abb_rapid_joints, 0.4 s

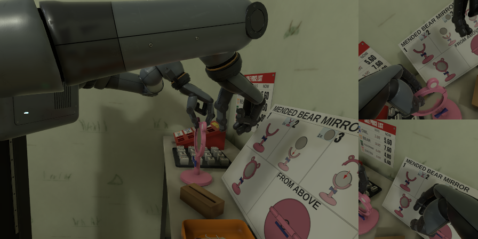R joints 69 52 -47 84 -95 65 -156, 616 -25 223, -13 30 -95, 91 41 1, 20, tips 17 29 123, 25 65 125, 6 65 125, -13 40 66. L joints 53 67 -48 135 45 -96 88, 536 155 185, 7 -1 -100, -96 -28 -7, 5, tips 17 -36 122, 24 -58 124, 6 -57 124, -14 -43 56. Torso joints 616. Base. Camera 577 -504 309, -16 97 -17, 98 18 7
T_ROB_R: MoveAbsJ [68.8,52.3,-47.0,83.8,-94.6,64.8,-156.2], vmax, fine, tool0;
T_ROB_R: g_MoveTo 20.0;
T_ROB_R: Set_thumb [16.5,28.7,123.5];
T_ROB_R: Set_index [25.2,65.2,124.7];
T_ROB_R: Set_middle [5.6,65.2,124.8];
T_ROB_R: Set_ring [-13.1,40.1,66.2];
T_ROB_L: MoveAbsJ [53.4,66.7,-48.1,134.8,44.9,-95.9,87.7], vmax, fine, tool0;
T_ROB_L: g_MoveTo 5.4;
T_ROB_L: Set_thumb [17.1,-35.6,121.9];
T_ROB_L: Set_index [24.5,-57.7,124.2];
T_ROB_L: Set_middle [5.6,-57.3,123.9];
T_ROB_L: Set_ring [-13.6,-43.1,56.2];
Set_torso [615.9];
Set_base [0.0,0.0,0.0];

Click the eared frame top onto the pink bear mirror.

T_ROB_R: MoveAbsJ [68.9,52.2,-47.0,83.6,-94.6,64.8,-156.2], vmax, fine, tool0;
T_ROB_R: g_MoveTo 20.2;
T_ROB_R: Set_thumb [16.6,29.0,123.5];
T_ROB_R: Set_index [25.3,65.3,124.7];
T_ROB_R: Set_ring [-13.3,39.8,65.9];
T_ROB_L: MoveAbsJ [52.5,66.5,-49.0,134.5,43.4,-95.0,87.9], vmax, fine, tool0;
T_ROB_L: g_MoveTo 0.0;
T_ROB_L: Set_thumb [21.5,-67.7,105.8];
T_ROB_L: Set_index [23.5,-39.5,116.1];
T_ROB_L: Set_middle [5.6,-41.0,115.0];
T_ROB_L: Set_ring [-13.5,-43.1,56.1];
